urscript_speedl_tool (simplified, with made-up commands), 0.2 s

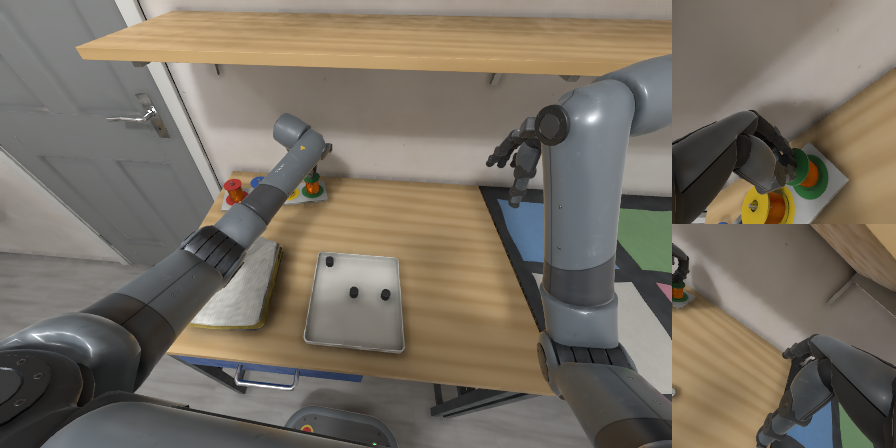R 325 308 384, 0 100 0, 15 0 99, 96, tips 17 -13 122, 29 106 123, 6 107 125, -18 107 121. L -81 505 671, 1 100 1, -8 1 -100, 12, tips 17 -32 123, 25 -60 125, 6 -60 124, -14 -43 56. Base. Head 9 49. Camera 1401, 0 75 66, 100 0 0

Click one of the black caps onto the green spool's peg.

right: speedl(in_tool([0.000, 0.000, 0.000, 0.00, 0.00, 0.00]), a=5)
right: rq_move(0)
right: set_thumb([0.000, 0.000, 0.000])
right: set_index([0.000, 0.000, 0.000])
right: set_middle([0.000, 0.000, 0.000])
right: set_ring([0.000, 0.000, 0.000])
left: speedl(in_tool([-0.003, -0.001, -0.006, -0.01, -0.02, 0.01]), a=5)
left: rq_move(254)
left: set_thumb([0.000, 0.000, 0.000])
left: set_index([0.000, 0.000, 0.000])
left: set_middle([0.000, 0.000, 0.000])
left: set_ring([0.000, 0.000, 0.000])
set_base([0.000, 0.000, 0.00])
set_head([0.00, 0.00])
